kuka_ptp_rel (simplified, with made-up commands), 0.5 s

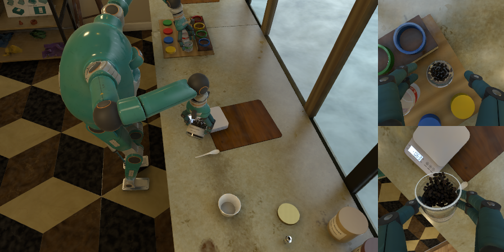R joints 134 105 -112 105 -69 89 -126, 401 -430 130, 4 5 -100, 86 -51 1, 62, tips 0 -43 145, 12 37 146, -12 36 146. L joints 98 92 -78 130 -88 64 -60, 427 238 55, 30 -18 -94, -54 -84 -1, 92, tips 0 55 146, 12 -54 147, -12 -54 147. Torso joints 464. Base. Camera 283 -1107 983, 7 62 -78, 99 -10 1

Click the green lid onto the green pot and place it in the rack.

R: GRIP(47.9)
L: PTP_REL {A1 1.34, A2 7.68, A3 2.91, A4 -2.09, A5 9.37, A6 6.34, A7 -10.45}
L: GRIP(92.5)
